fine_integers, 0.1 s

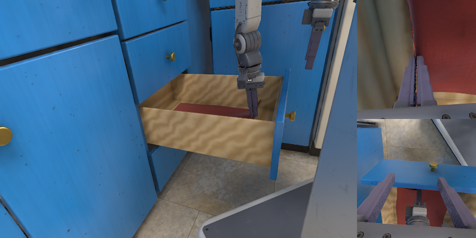R 472 -175 542, 6 5 -100, -70 71 -1, 78. L 560 -58 363, -9 -8 -99, 69 71 -12, 2. Camera -11 373 742, 85 -23 -48, -33 -94 -12
47224,-17479,54230,-11634,28383,284,7765,56025,-5847,36322,-11648,-28543,1674,200

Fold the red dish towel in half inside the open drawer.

47226,-17477,54231,-11634,28384,282,7765,55009,-7085,37274,-11410,-27918,3698,7
